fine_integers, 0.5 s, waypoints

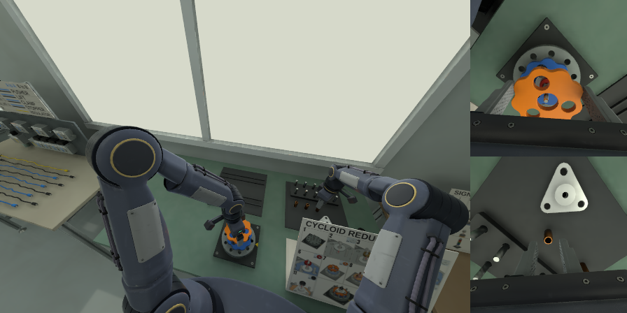R 588 -282 73, 0 0 -100, -78 63 0, 32. L 331 100 120, 2 -3 -100, 76 65 0, 101. Base. Camera 55 21 762, 73 19 -65, 25 -97 0
58769,-28221,7280,-13501,28361,51,3204,33082,9976,12034,13079,28207,-226,10070,0,0,0

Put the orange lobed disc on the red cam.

58750,-28264,7311,-13500,28362,55,3204,33067,9924,8809,13079,28203,-225,9095,13,13,6
